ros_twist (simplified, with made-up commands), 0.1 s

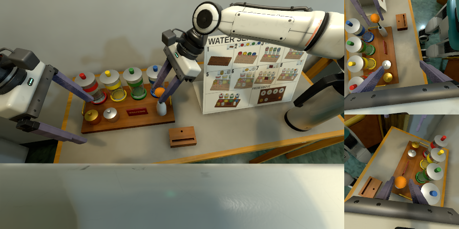R 457 44 153, -14 49 -86, 92 39 7, 51. L 336 253 189, 4 -31 -95, -99 -14 0, 128. Base. Head 0 60. Camera 136 0 554, 50 0 -87, 0 -100 0

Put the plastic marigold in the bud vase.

right_twist: {linear: {x: 0.019, y: -0.050, z: 0.097}, angular: {x: 0.00, y: 0.00, z: 0.00}}
right_gripper: {position: 0.051}
left_twist: {linear: {x: 0.000, y: 0.000, z: 0.000}, angular: {x: 0.00, y: 0.00, z: 0.00}}
left_gripper: {position: 0.128}
cmd_vel: {linear: {x: 0.000, y: 0.000}, angular: {z: 0.00}}
head: {pan: 0.00, tilt: 0.00}
